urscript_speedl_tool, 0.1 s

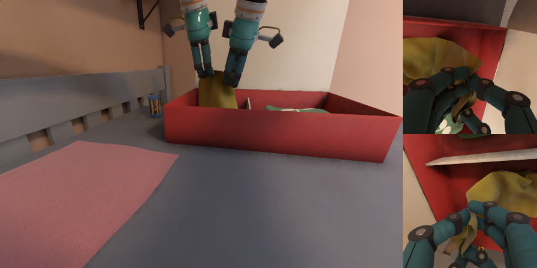R 79 45 488, -11 90 41, -28 37 -89, 0, tips 0 -5 142, 12 5 144, -12 6 144. L 16 23 507, 20 89 42, 13 -44 89, 0, tips 0 5 143, 12 -8 145, -12 -5 145. Base. Head 8 22. Camera 966, 0 37 93, 100 0 0

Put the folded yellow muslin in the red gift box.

speedl(in_tool([0.007, -0.018, 0.032, 0.00, 0.00, 0.00]), a=5) # right
rq_move(255) # right
set_thumb([0.000, 0.000, 0.000]) # right
set_index([0.000, 0.000, 0.000]) # right
set_middle([0.000, 0.000, 0.000]) # right
speedl(in_tool([0.005, 0.024, 0.042, 0.00, 0.00, 0.00]), a=5) # left
rq_move(255) # left
set_thumb([0.000, 0.000, 0.000]) # left
set_index([0.000, 0.000, 0.000]) # left
set_middle([0.000, 0.000, 0.000]) # left
set_base([0.000, 0.000, 0.00])
set_head([0.00, 0.00])
